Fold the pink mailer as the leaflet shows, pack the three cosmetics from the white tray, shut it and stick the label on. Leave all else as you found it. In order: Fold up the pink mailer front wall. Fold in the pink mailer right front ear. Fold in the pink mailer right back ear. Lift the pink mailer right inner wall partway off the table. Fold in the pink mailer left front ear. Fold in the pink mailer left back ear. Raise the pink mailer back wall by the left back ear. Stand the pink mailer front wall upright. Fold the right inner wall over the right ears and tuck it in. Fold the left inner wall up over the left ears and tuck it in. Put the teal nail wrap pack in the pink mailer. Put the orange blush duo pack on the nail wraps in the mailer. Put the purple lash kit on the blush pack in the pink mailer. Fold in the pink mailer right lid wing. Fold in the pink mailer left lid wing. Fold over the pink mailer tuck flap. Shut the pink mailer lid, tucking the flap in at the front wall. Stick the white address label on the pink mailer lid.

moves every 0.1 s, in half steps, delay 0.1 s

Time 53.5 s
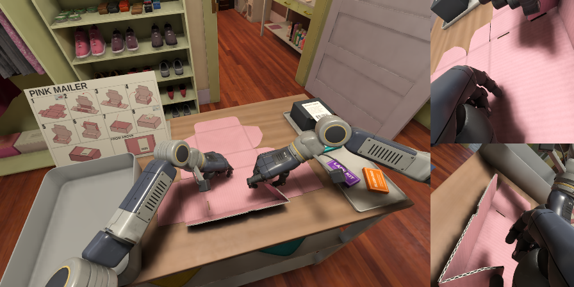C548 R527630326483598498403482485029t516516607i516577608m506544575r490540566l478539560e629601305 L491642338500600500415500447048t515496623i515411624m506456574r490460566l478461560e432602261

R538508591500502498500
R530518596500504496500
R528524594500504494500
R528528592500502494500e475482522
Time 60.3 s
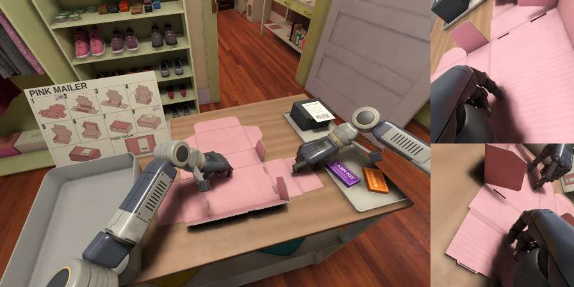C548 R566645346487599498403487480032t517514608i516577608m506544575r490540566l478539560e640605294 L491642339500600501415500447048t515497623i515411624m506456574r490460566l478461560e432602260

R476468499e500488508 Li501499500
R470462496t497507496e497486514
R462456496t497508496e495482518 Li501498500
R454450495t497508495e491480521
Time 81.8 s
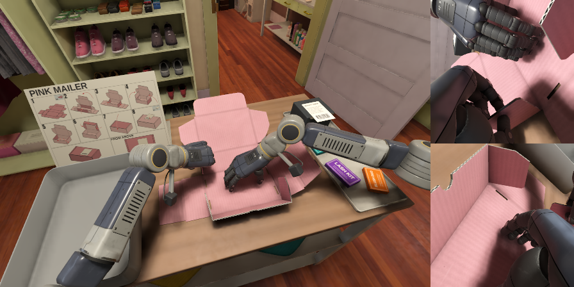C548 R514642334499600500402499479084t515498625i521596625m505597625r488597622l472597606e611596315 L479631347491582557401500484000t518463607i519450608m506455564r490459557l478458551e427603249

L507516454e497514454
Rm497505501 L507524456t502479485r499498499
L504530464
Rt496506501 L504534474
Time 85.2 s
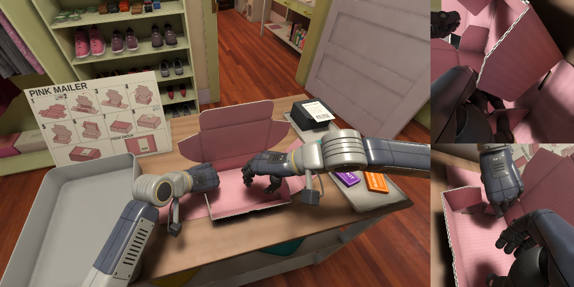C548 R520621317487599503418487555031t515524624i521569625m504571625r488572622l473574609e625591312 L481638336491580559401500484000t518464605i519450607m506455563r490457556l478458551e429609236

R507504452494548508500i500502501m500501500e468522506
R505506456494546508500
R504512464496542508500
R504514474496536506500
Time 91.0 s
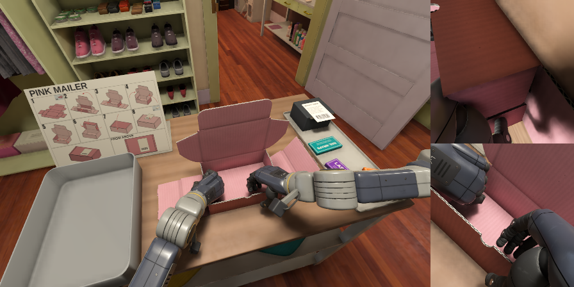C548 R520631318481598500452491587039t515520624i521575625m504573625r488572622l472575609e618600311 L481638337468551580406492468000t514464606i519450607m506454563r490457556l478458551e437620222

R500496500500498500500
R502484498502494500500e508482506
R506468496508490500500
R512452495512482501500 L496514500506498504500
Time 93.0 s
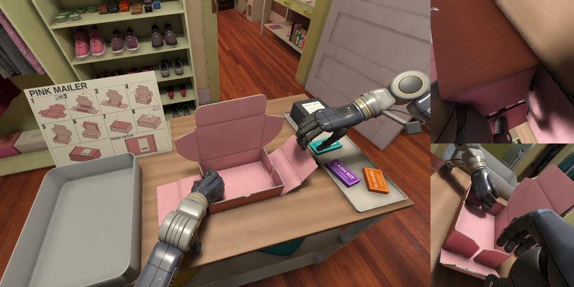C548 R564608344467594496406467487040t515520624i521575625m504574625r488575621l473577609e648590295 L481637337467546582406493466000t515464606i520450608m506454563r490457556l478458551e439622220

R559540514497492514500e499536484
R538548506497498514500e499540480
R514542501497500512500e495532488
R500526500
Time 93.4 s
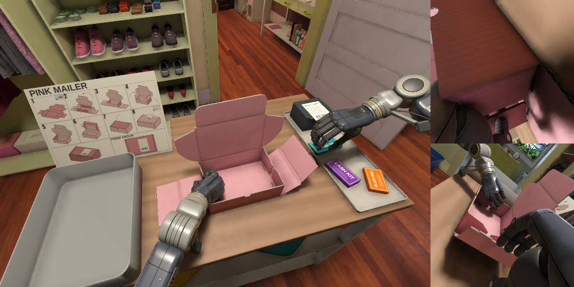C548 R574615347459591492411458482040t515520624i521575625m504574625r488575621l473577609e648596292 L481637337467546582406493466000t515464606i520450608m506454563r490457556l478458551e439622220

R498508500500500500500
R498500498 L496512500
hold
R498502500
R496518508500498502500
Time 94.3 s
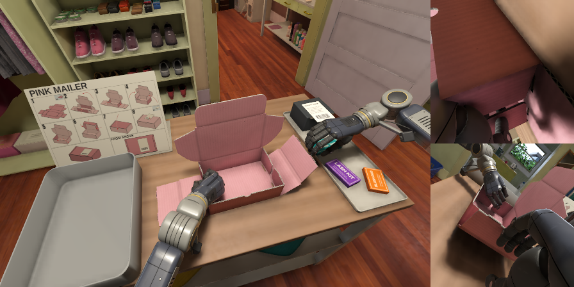C548 R571624349454588489414452480040t515520624i521575625m504574625r488575621l473577609e644601294 L481637337467546582406493466000t515464606i520450608m506454563r490457556l478458551e439622220

R433500486500498506500e483510509
R431496482500500506500e483510509
R431494480500500504500m499501500
R433490482500500504500m499501501
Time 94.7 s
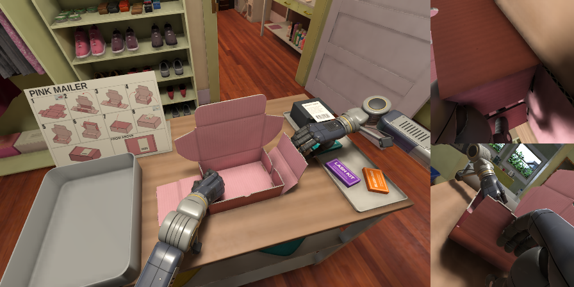C548 R556625347449585488417448479040t515520624i521575625m504574625r488575621l473577609e638605296 L481637337467546582406493466000t515464606i520450608m506454563r490457556l478458551e439622220

R433490482500500504500
R433494482500500498500m500501501e481498517
R437500482503500488500e485484523
R449510487505502478500i500500501e486472527
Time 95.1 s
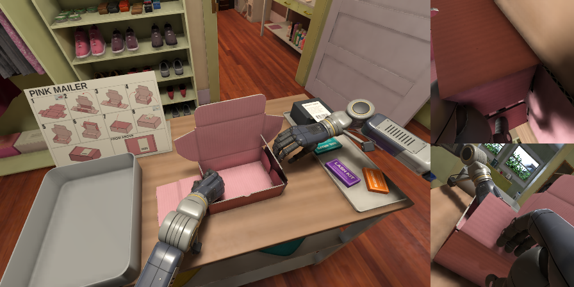C548 R541623343450586487417448479039t515520624i521573625m504574625r488575621l473577609e634604300 L481637337467546582406493466000t515464606i520450608m506454563r490457556l478458551e439622220

R461520490508500470500
R472532492508500464500i500502501m500504501
R482538495510500465500m500505502
R490540499512500467500i500500499
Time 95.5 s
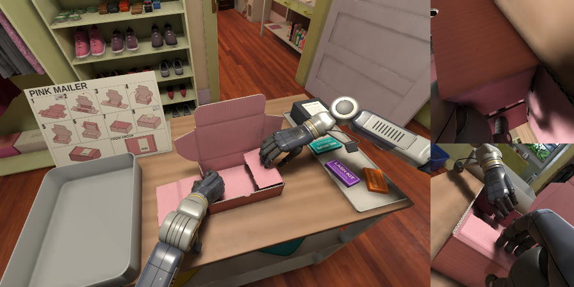C548 R535627342467594492409465478040t515520624i521574626m504574625r488575621l473577609e632598305 L481637337467546582406493466000t515464607i520451608m506454563r490457556l478458551e439622220

R496542508516502471500
R497542518523502479500e495480512
R499540524529502490500i500498500m500499499e502494502
R499532522526502498500m500498499e504504496
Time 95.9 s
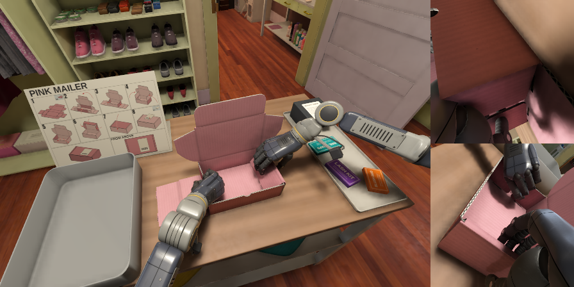C548 R534637345487599507404489475042t515520624i521576625m504577626r488575621l473577609e629593309 L481637337467546582406493466000t515464607i520450608m506454563r490457556l478458551e439622220

R499522516520500499500
R500512508i500497500m500498500
hold
Ri500496500
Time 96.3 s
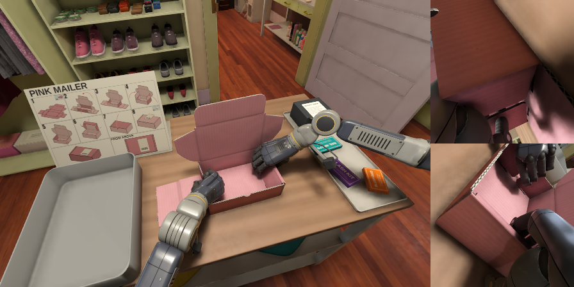C548 R534641348488598518404493474041t515520624i521576625m504575625r488575621l473577609e630593308 L481637337467546582406493466000t515464607i520450608m506454563r490457556l478458551e439622220

hold
R502502502502502500500t500503500i500499500m500499500r500496500l500495500
R502502500506502500500t500504500i500501500l500494500
R504500500508500502500t500504500r499496500l500494500
R504500498510500503500t500503500m500499500r500501500l500495500
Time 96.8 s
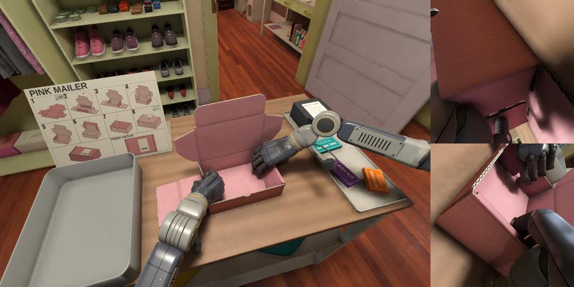C548 R534641348487597521404493474038t515522624i521576625m504575625r488573621l473572609e631594308 L481637337467546582406493466000t515464607i520450608m506454563r490457556l478458551e439622220

R504500498512500503500t500503500m500499500r500501500l500495500
R504500498512500503500m500499500l500495500
R506500500510502505500t500503500l500495500
R506500500510502505500t500503500l500501500
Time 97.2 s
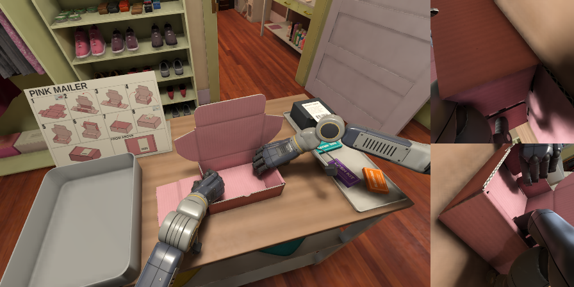C548 R534641348485594529404493473036t515525624i521577625m504576626r488574622l472567609e634596305 L481637337467546582406493466000t515464607i520450608m506454563r490457556l478458551e439622220

R506498500512500503500t500503500i500499500 Lt504478484
R506498500512500503500t500503500
R504500498512500503500t500503500i500499500
R504500498512502505500i500499500m500498499
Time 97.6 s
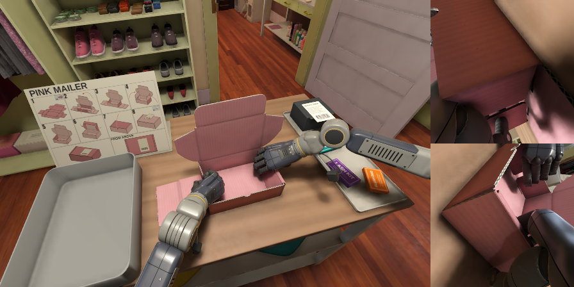C548 R534641348482592536404492472034t515529624i521579626m504577626r488574622l472569609e635597303 L481637337467546582406493466000t515464606i520450608m506454562r490457556l478458551e439622220

R506500500512502505500t500503500
R506498500512500503500i500499500e511502491
R504498500510500503500m500499499
R504500500506500502500t500502500i499499499
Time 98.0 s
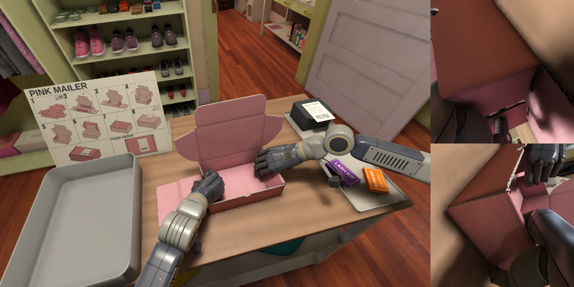C548 R535641348480587545404492472032t515532624i522580626m504577626r488574622l472569609e638598300 L481637337467546582406493466000t515464606i520450608m506454562r490457556l478458551e439622220

Ri499499500
Rt499502500i499499500m500499500
Rt499502500i500499500
R502498500i500499500m500499500
Rt500502500i500499500m500499500
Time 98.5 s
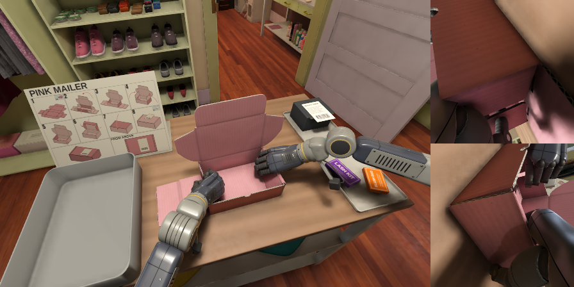C548 R535641348479586546405492471030t515535624i521581625m504578626r488574622l472569609e639599300 L481637337467546582406493466000t515464606i520450608m506454562r490457556l478458551e439622220

Rt500502500i500499500
Ri500499500
Rt500502501
R504498500498502500500
R504496502496502500500t500503500
R506496502496500500500t500505500i500499500
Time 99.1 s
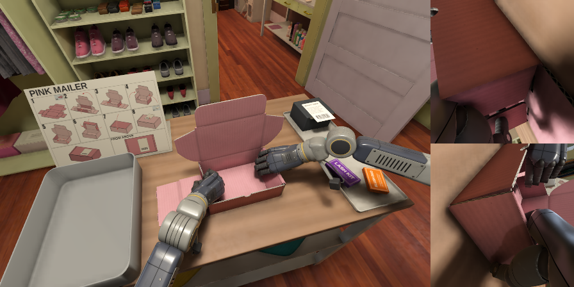C548 R535641348479586546404492472027t515537625i521581626m504579626r488575622l472569609e639599300 L481637337467546582406493466000t515464606i520450608m506454562r490457556l478458551e439622220

R506496502496500498500t500505500i500499500r500499500
R506496502496502498500t501505498i500497500m500497499l500507500
Rt503522489i500486498m500491498r500496499l500506500
Rt505536477i499475495m500486496r500493498
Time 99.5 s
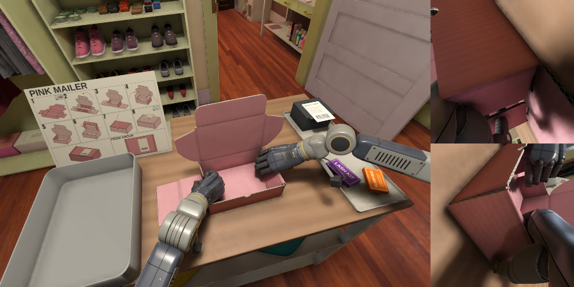C548 R536640348480588544404493472023t516542624i521581626m504579626r488575622l472574609e638598301 L481637337467546582406493466000t515464606i520450608m506454562r490457556l478458551e439622220

Rt506541472i499471493m500483495r500492498
Rt506539474i499473494
Rr501493499l500497500
Rt506535476m501491498
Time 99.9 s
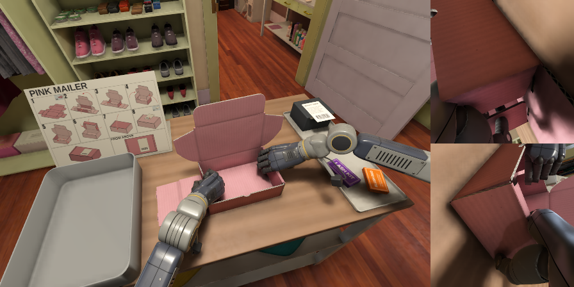C548 R537641349481588544404493473004t515550621i521568624m504569623r488569620l472575609e638598301 L481637337467546583406493466000t515464606i520450608m506454563r490457556l478458551e439622219

Rt506535476r500496500l500497500
Rt506536476i500484496l500497500
R498498496t506536475i500483495m500490497l500497500
Rr500495499l500497500
Rr500494499
hold
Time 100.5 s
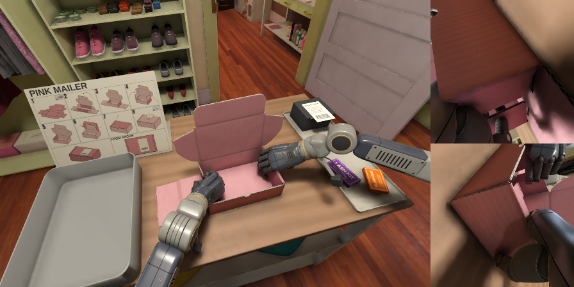C548 R537641349481588544404493472003t515550622i521568624m504569624r487569621l473571609e639598301 L481637337467546583406493466000t515464606i520450608m506454563r490457556l478458551e439622219

Rt506536475l501500500
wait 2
R496502496506500504500t506535475r501494498l500498500
R496506496512500505500
R494508494516500505500
R494512494518500503500e507512486
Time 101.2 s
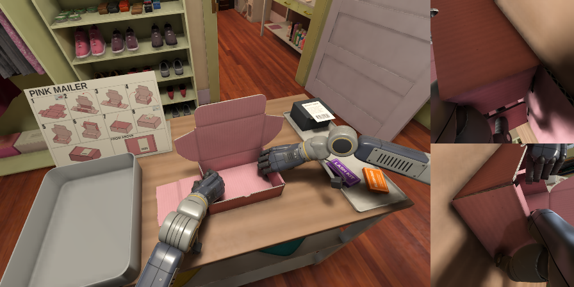C548 R537641349480586547404493472003t516550622i522568624m504569624r488569621l473570609e639599299 L481637337467545583406493466000t515464606i520450608m506454562r490457556l478458551e439622219

R495518492520500503500e507514484
R493522492522498503500t506537473i498482494r500494499l500499500
R493524492518498501500
Rt506538472
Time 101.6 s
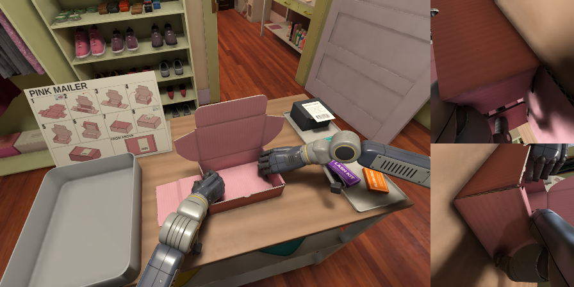C548 R536640349479582553404492474003t516550622i522567624m504568624r488569621l473570609e641599298 L481636337467544583406493466000t515464606i519450608m506454562r490457556l478458551e440622219

Rr500496499
R494522494r500497499
Rt505536475i499485495m500492497 Lt503479485i504518485
R494524494t504532480i499488496m500494498 Lt503481487i504516487
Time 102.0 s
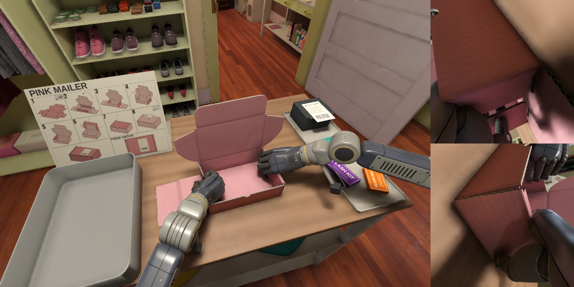C548 R536641349480583553404493474003t516549622i521567624m504568624r488569622l473570609e640599298 L481637337467545583406493466000t515464606i520450608m506454562r490457556l478458551e440622219

R492528494t504528483i499490497m500495498 Lt502482488i503515488
R492530494t503526485i500492497r500497499 Lt502483489i503514489
R492530494t503524486i500493498m500496498l499500500 Lt502484489
R492526494518496495500t503523488r500498499 Lt502484490i503513490
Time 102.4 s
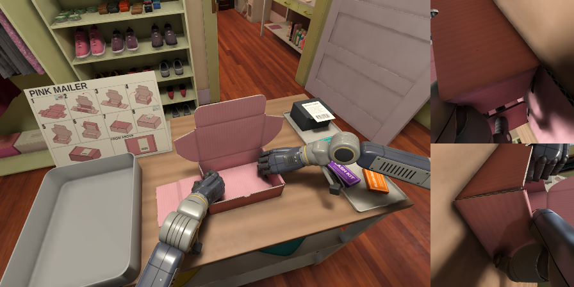C548 R536641349480582553404493474004t516549623i521567624m504568624r488569622l473570609e640600298 L481637337467546582406493466000t515464606i520450608m506454563r490457556l478458551e439622220

R494522494519496487500t502522488i499494499m500497499 Lt502485490
R494516496519496485500t502522489
R494512496519496485500t502521489i499494498r500497499l500501500
R496508498519498483500t502520490 Lt501485491i503512491
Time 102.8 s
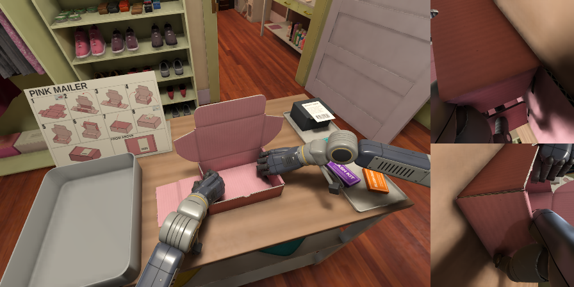C548 R536640349486582556404502473004t517550622i521569625m504569624r488569621l472570609e639597301 L481637337467546582406492466000t515465606i519451608m506454562r490457556l478458551e439622219

R498504498517500483500 L496512502
R506506496515502489500l500498500 L506512502508502502500
R518506495512504495500t501519491 L516512505
R534506496510504497500i500491498r500498500 L528512506508504502500
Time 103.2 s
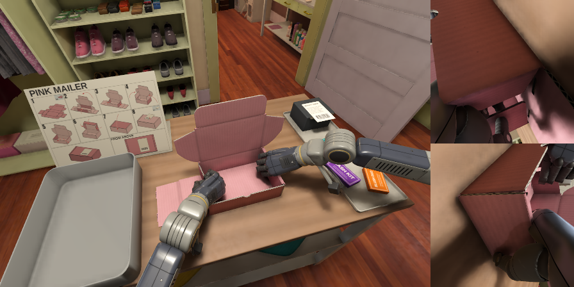C548 R537640348491580559404510473004t517551622i521571624m504570625r488568621l472570609e638595302 L482637337467545583406493467000t515465606i519451608m506454562r490457556l478458551e440623220

R544508499510506499500e532502470 L538512506508506502500
R552508501510506499500t500517491i499489498m500494498l500501500 L546512505506506502500
R554508501508506499500 L548512505506506502500
R556510501508506499500 L550512505506506502500
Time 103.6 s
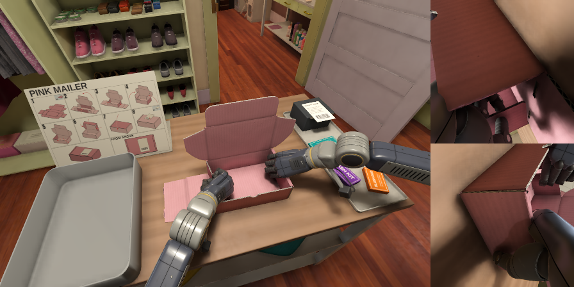C548 R545640347494580560403511476004t518552622i521572625m504570625r488569622l472570609e643594298 L489637338470545584405493470000t515465606i519451608m506454562r490457556l478458551e443626223

R554510501508506499500t499516491r500496499 L550512505506506502500
R552508501508506498500 L546512505
R550508503 L544512505506504502500e536526504
R544508503508504498500 L538512504506504502500e530522502
